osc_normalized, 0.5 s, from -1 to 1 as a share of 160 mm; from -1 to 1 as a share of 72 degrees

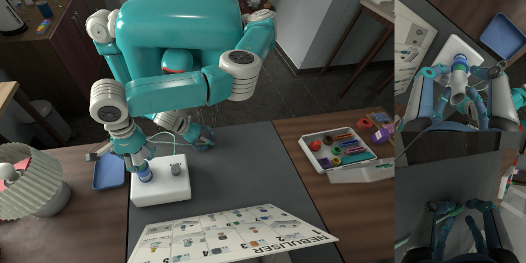R 275 125 22, -3 75 -67, 68 51 53, 30, tips 0 -21 123, 22 0 123, 0 23 123, -21 0 123. L 473 -77 208, 1 2 -100, 10 -99 -2, 50, tips 0 32 123, 32 0 123, 0 -31 123, -32 0 123. Base. Camera 738 112 696, -60 -4 -80, -8 100 0

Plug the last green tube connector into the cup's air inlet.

[0.022, 0.016, -0.021, 0.000, 0.000, 0.000, 0.72, 0.000, 0.001, 0.002, -0.041, 0.000, -0.005, 0.000, -0.042, -0.005, 0.003, 0.000, 0.001, 0.000, 0.000, 0.000, 0.000, 0.000, 0.000, 0.21, 0.000, 0.000, 0.000, 0.000, 0.000, 0.000, 0.000, 0.000, 0.000, 0.000, 0.000, 0.000, 0.000, 0.000, 0.000]
